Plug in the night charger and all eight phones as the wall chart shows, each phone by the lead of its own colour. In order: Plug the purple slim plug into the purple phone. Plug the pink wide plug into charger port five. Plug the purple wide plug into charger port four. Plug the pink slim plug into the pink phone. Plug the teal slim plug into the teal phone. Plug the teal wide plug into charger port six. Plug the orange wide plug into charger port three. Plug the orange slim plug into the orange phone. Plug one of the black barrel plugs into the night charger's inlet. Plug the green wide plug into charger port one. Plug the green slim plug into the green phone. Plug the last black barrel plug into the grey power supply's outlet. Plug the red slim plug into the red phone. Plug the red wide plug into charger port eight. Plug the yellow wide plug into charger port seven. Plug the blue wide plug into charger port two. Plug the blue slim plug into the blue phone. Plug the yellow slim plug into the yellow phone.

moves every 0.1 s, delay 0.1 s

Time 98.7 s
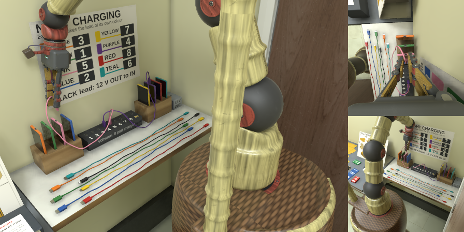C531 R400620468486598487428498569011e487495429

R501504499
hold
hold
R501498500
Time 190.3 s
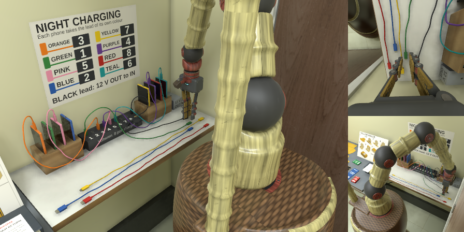C531 R517665526500600499428500569020e529509468

R495509494
R498509497
R497505501
R494501504
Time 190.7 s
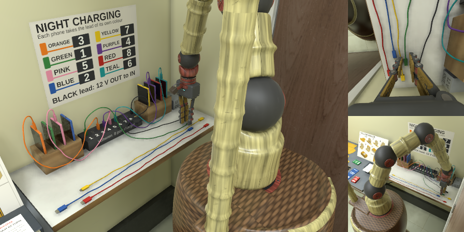C531 R514670524500600500430500571020e527512469

R494498505
R495499503
R498502500
R500504498
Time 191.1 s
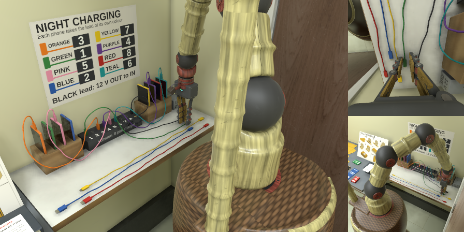C531 R512671526500600500430500571020e526513470

R501503498
R501501498
R501501498500500500490
hold
